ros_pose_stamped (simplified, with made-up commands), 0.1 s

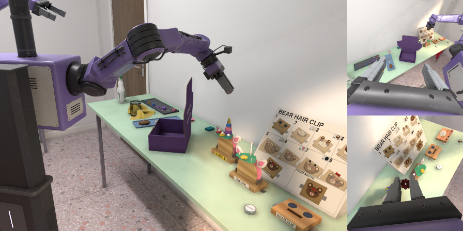R 269 -716 365, -3 -61 -79, -100 6 -1, 24. L 437 111 637, 17 -87 -47, -98 -12 -15, 94. Base. Camera -848 -729 647, 92 20 -34, 21 -98 0
right_pose: {position: {x: 0.2685, y: -0.7165, z: 0.3651}, orientation: {x: 0.646, y: -0.691, z: 0.227, w: 0.233}}
right_gripper: {position: 0.0245}
left_pose: {position: {x: 0.4373, y: 0.1109, z: 0.6373}, orientation: {x: 0.615, y: -0.597, z: 0.425, w: 0.292}}
left_gripper: {position: 0.0940}
base: {forward: 0.0000, left: 0.0000, turn_left: 0.000}

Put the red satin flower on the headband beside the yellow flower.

right_pose: {position: {x: 0.2469, y: -0.7349, z: 0.3089}, orientation: {x: 0.596, y: -0.734, z: 0.210, w: 0.248}}
right_gripper: {position: 0.0242}
left_pose: {position: {x: 0.4369, y: 0.1102, z: 0.6374}, orientation: {x: 0.615, y: -0.597, z: 0.425, w: 0.292}}
